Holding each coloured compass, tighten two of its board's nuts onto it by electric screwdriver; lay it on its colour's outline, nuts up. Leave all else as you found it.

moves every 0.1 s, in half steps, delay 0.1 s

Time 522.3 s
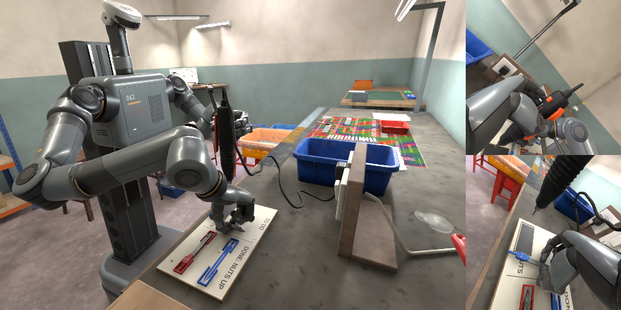C522 R493588361498600497578503563000t517533607i524553609m506544575r487540566e393557364 L494536390470502405405500530041t516482624i526425624m506425625r487461559e478578521

Rt501505498i500496498r500500497
Rm500500497r500500497
Ri500496499m500500497r500500497
Rt501506498m500500497
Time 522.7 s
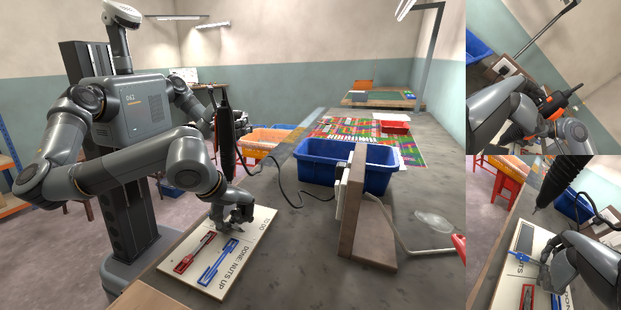C522 R493588361498600498578503563000t517534607i524552608m506544571r487540562e393557364 L494536390470502405405500530041t516482624i526425624m506425625r487461559e478578521

Rt501507497i500495498m500500497r500501498
Rt501508497m500500497r500501498
Rt501509496i500494497m500500497r500501497
hold
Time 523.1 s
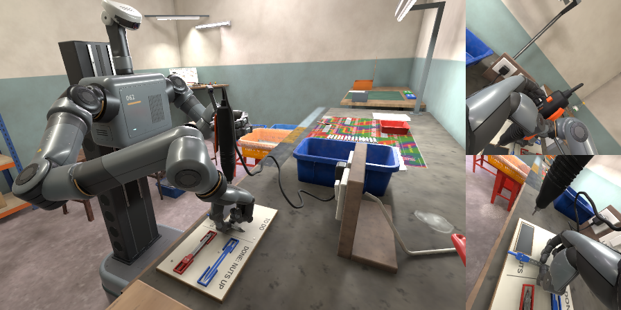C522 R493588361498600498578503563000t517534608i524552608m506544567r487541559e393557364 L494536390470502405405500530041t516482624i526425624m506425625r487461559e478578521

Rm500501498r500501498
hold
hold
hold
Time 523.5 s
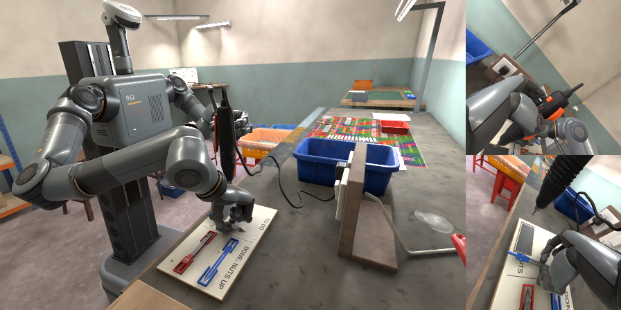C522 R493588361498600498578503563000t517534608i524552608m506545565r487542558e393557364 L494536390470502405405500530041t516482624i526425624m506425625r487461559e478578521

Rm500500499r500501499
hold
hold
hold
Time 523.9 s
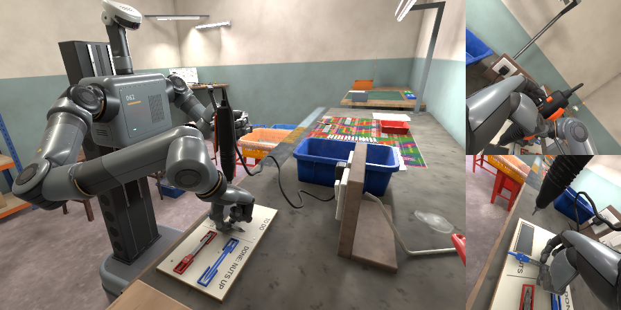C522 R493588361498600498578503563000t517534608i524552608m506545564r486543557e393557364 L494536390470502405405500530041t516482624i526425624m506425625r487461559e478578521

hold
hold
hold
hold
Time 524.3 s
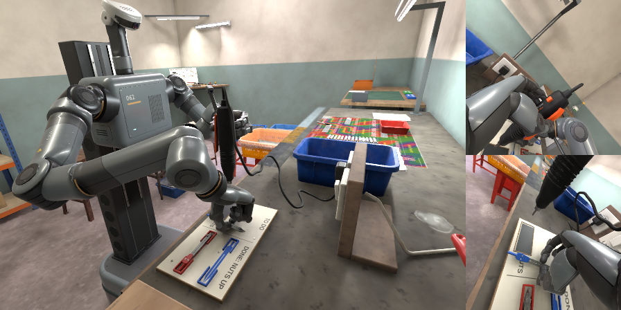C522 R493588361498600498578503563000t517534608i524552608m506545564r486543557e393557364 L494536390470502405405500530041t516482624i526425624m506425625r487461559e478578521

hold
hold
hold
hold
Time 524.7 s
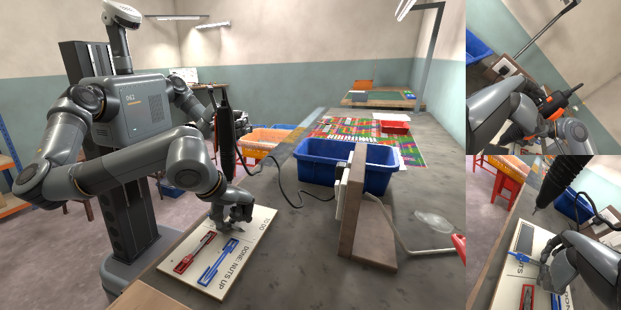C522 R493588361498600498578503563000t517534608i524552608m506545564r486543557e393557364 L494536390470502405405500530041t516482624i526425624m506425625r487461559e478578521

hold
hold
hold
hold
